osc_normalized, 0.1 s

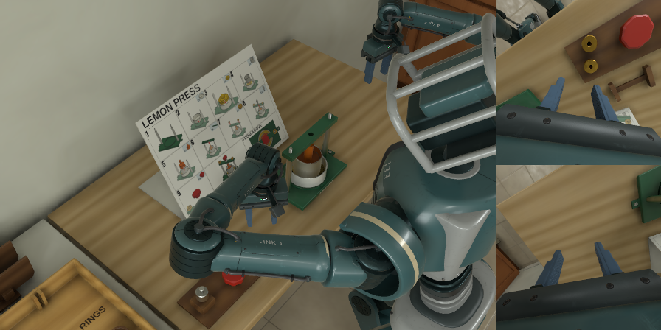R 403 -395 1044, 0 0 -100, 17 98 0, 55. L 354 157 954, 0 -1 -100, 66 76 -1, 47. Base. Camera -165 810 2033, 45 -52 -73, -75 -66 1

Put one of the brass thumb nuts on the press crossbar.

[0.000, 0.000, 0.000, 0.000, 0.000, 0.000, -0.01, -0.010, 0.046, -0.069, 0.002, 0.006, 0.056, 0.14, 0.000, 0.000, 0.000]
